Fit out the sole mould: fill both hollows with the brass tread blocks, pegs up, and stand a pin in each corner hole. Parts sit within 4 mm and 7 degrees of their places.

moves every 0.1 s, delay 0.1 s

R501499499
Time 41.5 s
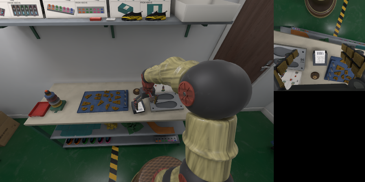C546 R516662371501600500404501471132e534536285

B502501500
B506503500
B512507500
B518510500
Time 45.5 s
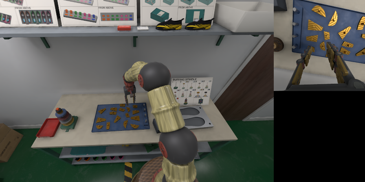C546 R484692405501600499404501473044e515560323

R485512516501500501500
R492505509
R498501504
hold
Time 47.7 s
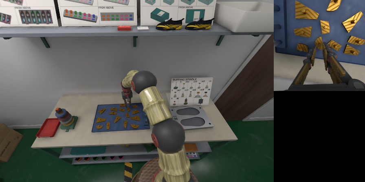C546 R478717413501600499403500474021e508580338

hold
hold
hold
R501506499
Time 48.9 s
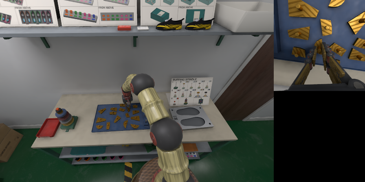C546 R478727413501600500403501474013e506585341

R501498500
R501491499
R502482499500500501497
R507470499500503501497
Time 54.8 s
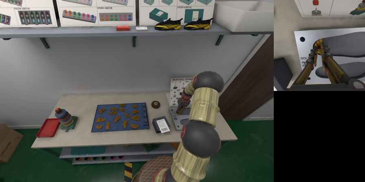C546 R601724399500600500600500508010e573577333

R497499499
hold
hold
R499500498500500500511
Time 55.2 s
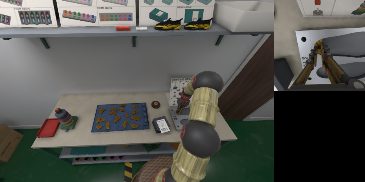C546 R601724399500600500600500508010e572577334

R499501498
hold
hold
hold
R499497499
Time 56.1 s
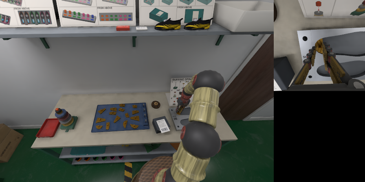C546 R600720399500600500600500509021e572575332

R471467501500488500500
R459477503500482500500
R451489503499476500500
R450495504499472500500
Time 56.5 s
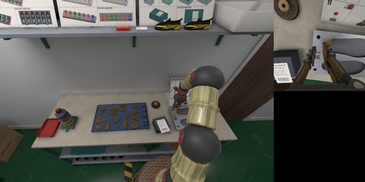C546 R587709401501600501596499528021e564567328

R449499502499470501500
R450499502500470501500
R450498503500471501500
R450497503500471501500
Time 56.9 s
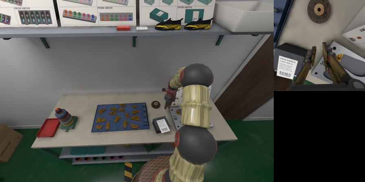C546 R567708402501600500576500565021e554565328

R449498503500470501500
R449498503501470501500
R449498503501470501500
R450498503500470501500
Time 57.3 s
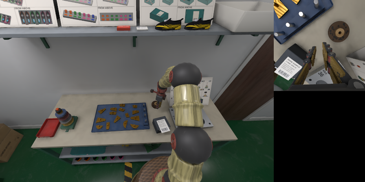C546 R547708404501600500543500590021e544564329

R450499503500470501500
R450499503500471501500
R450498503500471501500
R450498503500470501500
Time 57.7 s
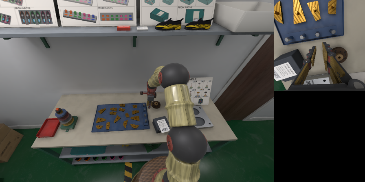C546 R526708406500600500502500600021e534565330

R450498503500470501500
R450498504500470501500
R450498504501471501500
R451499503500471501500
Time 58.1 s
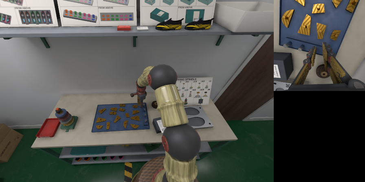C546 R506708408501600499460501592021e524567331

R451498504500470501500
R451498504500470501500
R451499503500470501500
R451499504501471501500
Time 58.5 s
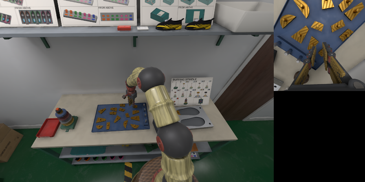C546 R486708409501600499426501567021e514571333

R451498504501471501500
R451499503500470501500
R451504504500470501500
R451510505500471501500
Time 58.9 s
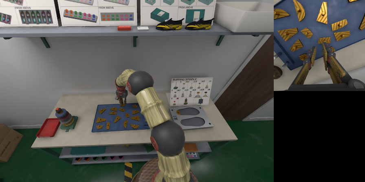C546 R465708411501600500405501530021e504576334

R452521503500473501500
R454526503501476501500
R464522502501483501500
R476512502501489501500
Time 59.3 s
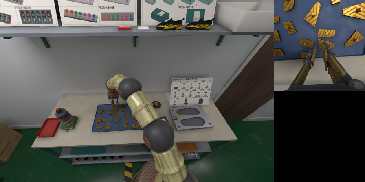C546 R446717413501600499400501494021e492588337

R489503501
R498499499
hold
hold
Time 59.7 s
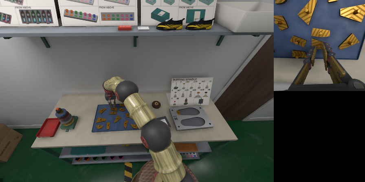C546 R441720413501600500401501488021e489593338

hold
hold
R502498500
R503498500
hold
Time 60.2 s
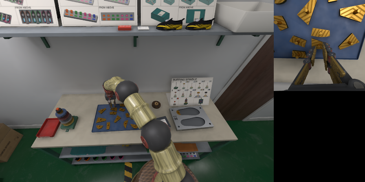C546 R441720413500600500401500488021e489593338

hold
hold
R501506499
R502514499
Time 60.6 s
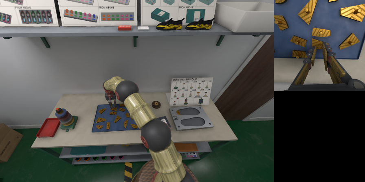C546 R441720414500600500401500488021e489593338

R502518499
R501514499500500500486
R501507499
hold
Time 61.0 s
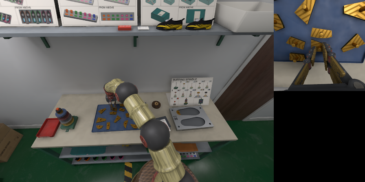C546 R441727413501600500401501488021e488597339

hold
hold
R501499499
R501497499
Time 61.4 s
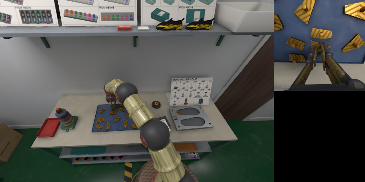C546 R441727413500600500401500488010e488597340

R501488499
R504476499500499501500
R515461499500496501500
R530453498500492500500
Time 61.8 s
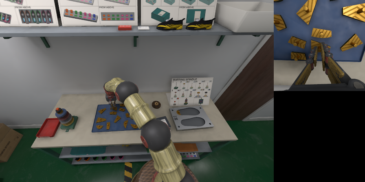C546 R443722413500600500401500487010e489594338

R546451497500487500500
R557457495500484500500
R563472495499483499500
R564487496499483499500
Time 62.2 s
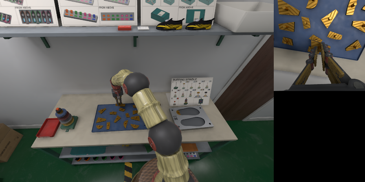C546 R461704412499600501405499469010e500578333

R563497496499483499500
R563498496500482499500
R563497495500482499500
R563498494500482499500
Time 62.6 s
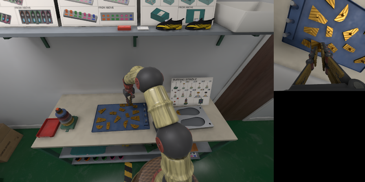C546 R486703410500600500415500447010e512570331

R563498495500483499500
R563498495500483499500
R563498496500483500500
R562497496500482500500
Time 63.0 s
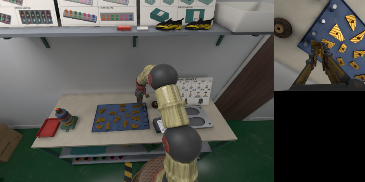C546 R510703409500600500431500428010e525566330

R562498495500482499500
R562498495500483499500
R562498495500483499500
R562498496500483499500
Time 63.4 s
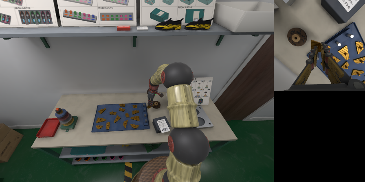C546 R536703407499600500451499413010e537563329

R561498496501483499500
R561498495501483499500
R561498495500483499500
R561497495500483499500
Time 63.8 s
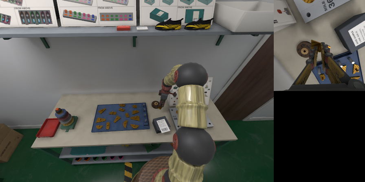C546 R560703405499600500473500404010e548563327

R561497496500482499500
R561498496501482499500
R560503496500483499500
R560508496500483499500
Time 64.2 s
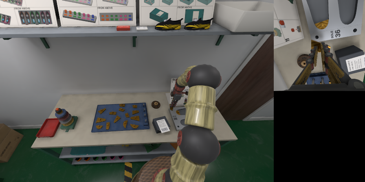C546 R585704404499600500498500400010e560565327

R557518495500483499500
R552525496501483499500
R539522496501486499500
R525512497501490499500
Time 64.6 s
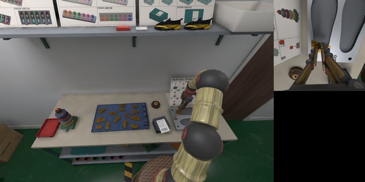C546 R608712402499600500522500402010e573572330

R510502498
Re504502508
hold
hold
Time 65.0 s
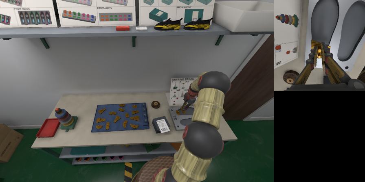C546 R612714402500600500528500404010e577575331

R500498500
hold
R500497499
R499496498
R498496498
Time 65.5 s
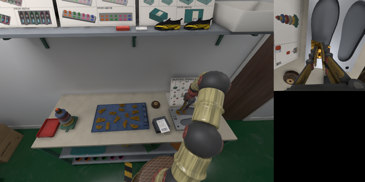C546 R612715402500600500528500404010e577575331

hold
hold
hold
R501502499500499500500
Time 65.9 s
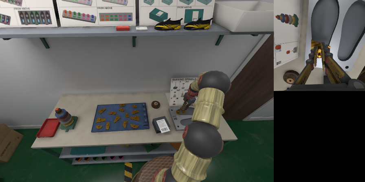C546 R612714402500600500528500404010e577575331

R501507499
R501511499500499500500
R500511499
R499510498
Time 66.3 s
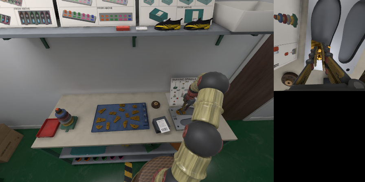C546 R612718402500600500529500404010e577577332

R498508498
R497506499
R496505498
R494503498
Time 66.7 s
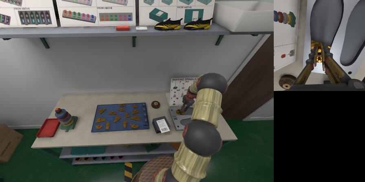C546 R612722402500600500529500404010e578579334

R492501497
R492499498
R493498498
R495498499
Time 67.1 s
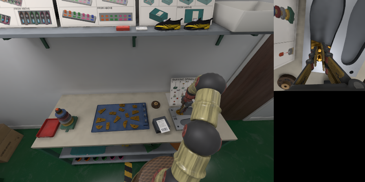C546 R609724401500600500529500404010e577579334

hold
hold
R500498499
hold
hold
R500499499500500500511
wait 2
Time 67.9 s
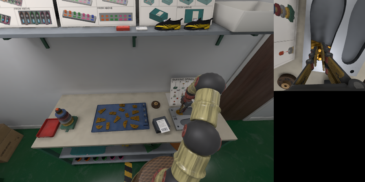C546 R608724402500600500529500404010e577580334

R499500499
hold
R499497498
R499489498
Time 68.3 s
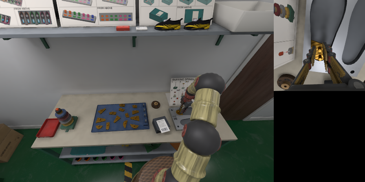C546 R608724402500600500529500404021e577580335

R499481498
R494470499
R486464497
R472466496500499500500
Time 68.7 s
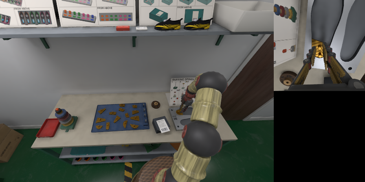C546 R608718401500600500529500404021e575576332

R460475494
R452487493499498500500
R450495494499498500500
R450499494500497500500
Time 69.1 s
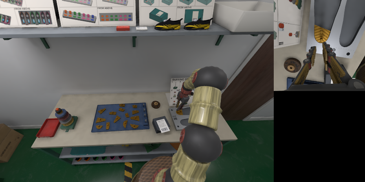C546 R594708400500600500530500405021e566567328

R451499494500497501500
R451498492500496501500
R451497493500496501500
R450498493500496501500
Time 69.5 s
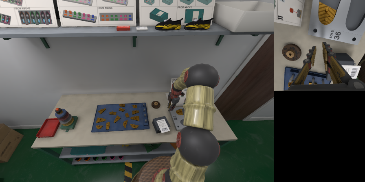C546 R574708398501600500534500406021e556563326

R450499493500496501500
R451499493500496501500
R451498493500496500500
R451498494500495500500
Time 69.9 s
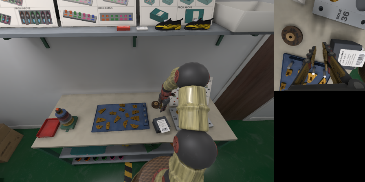C546 R554708396500600500540500408021e547561325

R450498494500495501500
R451498494500496501500
R451498493500496501500
R451498493500495501500
